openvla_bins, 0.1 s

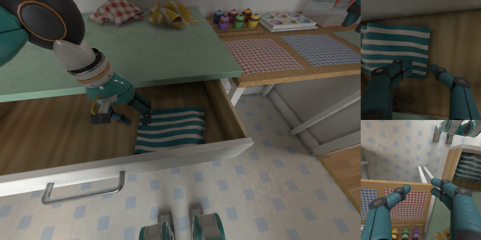R 327 -175 204, -9 55 83, -94 22 -24, 40, tips 0 -29 145, 12 28 147, -12 28 147. L -125 -1 338, 13 52 85, -99 12 8, 34, tips 0 26 146, 12 -25 146, -12 -25 146. Base. Head -9 57. Camera 1030, 0 -54 -84

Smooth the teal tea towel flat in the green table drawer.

128 128 128 128 128 128 82 128 128 128 128 128 128 128 128 128 129 131 132 128 128 128 70 128 128 128 128 128 128 128 128 128 128 128 128 128 128
